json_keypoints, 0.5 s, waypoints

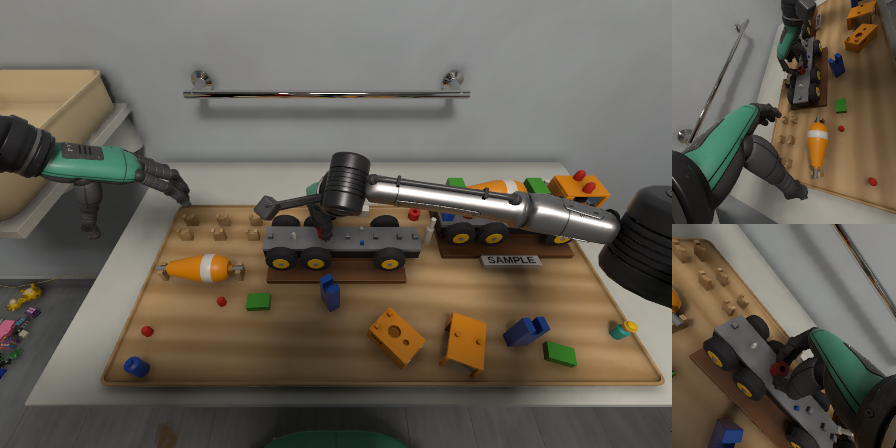R 500 24 841, -2 -4 -100, 96 29 -3, 21, tips 15 29 124, 24 64 125, 6 66 125, -10 43 56, -22 42 51. L 444 302 940, 0 1 -100, -53 85 1, 96, tips 15 19 120, 21 -112 120, 4 -113 121, -12 -113 118, -29 -110 98. Base. Head 0 43. Camera 136 0 1291, 64 0 -77, 0 -100 0
{"right": {"points": [502.3, 29.0, 960.9, 480.2, 18.4, 841.7, 519.3, 30.2, 840.4], "thumb": [14.5, 29.1, 124.1], "index": [23.7, 64.4, 125.3], "middle": [6.5, 65.6, 125.2], "ring": [-10.5, 42.8, 55.7], "little": [-21.9, 41.7, 51.2]}, "left": {"points": [444.7, 300.9, 1060.1, 413.5, 351.2, 940.7, 475.5, 253.2, 939.5], "thumb": [15.2, 18.9, 119.6], "index": [20.9, -111.9, 120.4], "middle": [4.0, -113.1, 121.3], "ring": [-12.4, -113.0, 117.8], "little": [-28.6, -110.0, 97.8]}, "base": [0.0, 0.0, 0.000], "head": [0.001, 0.751]}

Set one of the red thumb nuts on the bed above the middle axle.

{"right": {"points": [501.6, 29.1, 961.5, 489.8, 33.5, 841.5, 508.0, 15.2, 841.8], "thumb": [15.7, 37.2, 122.1], "index": [22.7, 60.0, 124.2], "middle": [6.4, 61.9, 124.0], "ring": [-10.7, 43.1, 55.2], "little": [-21.4, 41.6, 51.2]}, "left": {"points": [444.6, 300.9, 1060.1, 413.4, 351.2, 940.7, 475.4, 253.1, 939.5], "thumb": [15.3, 19.1, 119.2], "index": [20.9, -112.0, 120.3], "middle": [4.0, -112.3, 121.8], "ring": [-12.4, -112.6, 118.3], "little": [-28.5, -110.5, 97.9]}, "base": [0.0, 0.1, 0.000], "head": [0.002, 0.751]}
